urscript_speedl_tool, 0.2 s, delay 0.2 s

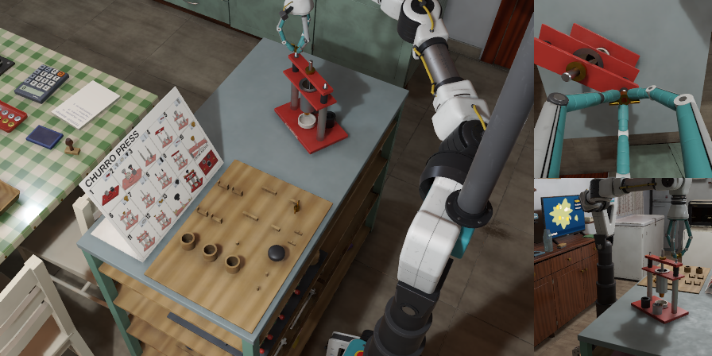R 89 1183 1445, 0 100 0, -43 0 90, 12, tips 0 -11 198, 11 7 199, -11 7 199. Base. Camera 1461, 0 78 62, 100 0 0

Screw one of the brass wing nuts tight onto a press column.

speedl(in_tool([-0.002, 0.005, 0.015, 0.00, 0.00, 0.00]), a=5)
rq_move(254)
set_thumb([0.000, 0.000, 0.000])
set_index([0.000, 0.000, 0.000])
set_middle([0.000, 0.000, 0.000])
set_base([0.000, 0.000, 0.00])
